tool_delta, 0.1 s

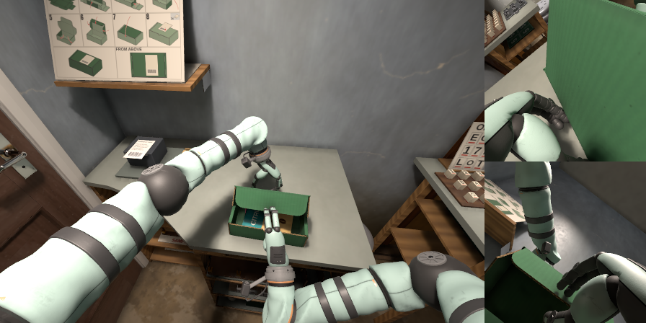R 57 456 291, -6 22 97, 5 -97 22, 30, tips 12 18 104, 18 60 105, 4 61 105. L 60 500 426, -30 95 -11, -95 -30 7, 50, tips 12 -8 104, 17 -71 105, 3 -71 105. Base. Head 8 34. Camera 1368, -1 66 75, 100 2 0

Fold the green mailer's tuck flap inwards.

R508517473529500508528t500486500i500513500m500518500 L501500500500500500501t500501500i500501500m500500500
